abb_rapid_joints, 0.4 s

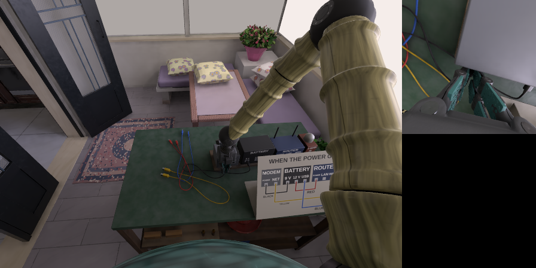R joints 117 23 16 113 100 25 -111, 632 -246 68, 0 0 -100, -6 -100 0, 11. Torso joints 760. Base. Head -12 45. Camera 128 -18 851, 69 -15 -71, -21 -98 0
MoveAbsJ [116.8,23.2,15.5,112.7,99.6,24.8,-111.2], vmax, fine, tool0;
g_MoveTo 10.9;
Set_torso [759.6];
Set_base [0.0,0.0,0.0];
Set_head [-12.1,45.1];

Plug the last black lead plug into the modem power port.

MoveAbsJ [117.0,22.8,15.0,112.9,98.2,23.9,-109.7], vmax, fine, tool0;
g_MoveTo 0.0;
Set_base [0.1,0.0,0.0];
